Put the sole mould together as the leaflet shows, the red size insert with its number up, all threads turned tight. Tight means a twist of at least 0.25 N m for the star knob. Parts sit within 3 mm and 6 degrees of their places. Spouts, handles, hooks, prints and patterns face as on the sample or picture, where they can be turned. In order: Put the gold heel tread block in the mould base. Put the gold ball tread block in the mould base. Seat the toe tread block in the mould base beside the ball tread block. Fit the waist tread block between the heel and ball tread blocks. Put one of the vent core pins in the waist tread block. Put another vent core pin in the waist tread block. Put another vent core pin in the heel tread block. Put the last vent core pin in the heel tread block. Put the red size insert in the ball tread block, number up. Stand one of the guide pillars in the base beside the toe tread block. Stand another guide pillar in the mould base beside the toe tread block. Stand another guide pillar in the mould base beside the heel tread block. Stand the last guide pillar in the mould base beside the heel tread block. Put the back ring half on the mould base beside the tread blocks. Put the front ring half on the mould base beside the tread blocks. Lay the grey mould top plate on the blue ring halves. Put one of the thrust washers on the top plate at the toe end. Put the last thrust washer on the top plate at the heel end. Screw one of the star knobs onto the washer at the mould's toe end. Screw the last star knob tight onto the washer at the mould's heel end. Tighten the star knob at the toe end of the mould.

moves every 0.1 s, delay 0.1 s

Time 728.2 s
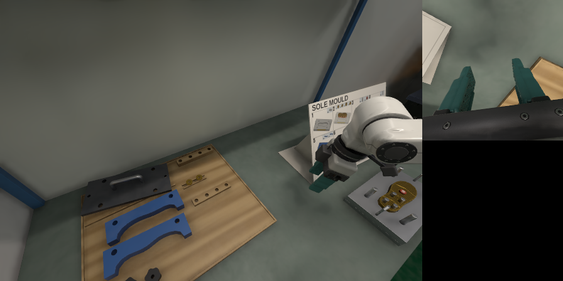C542 R576607321488599506462501408055e645518265 E465542

R438505499499487498500
R438507499499488499500
R438507498500488499500e456512554
R438507497500487498500e451510552
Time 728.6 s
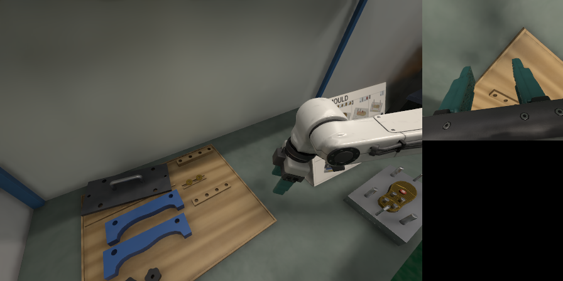C542 R549609320489599502480500402055e631524290 E465542

R438507495500487498500e446511548
R438507493500488498500e443512543
R438506489500487499500e441510537
R439506487500487499500
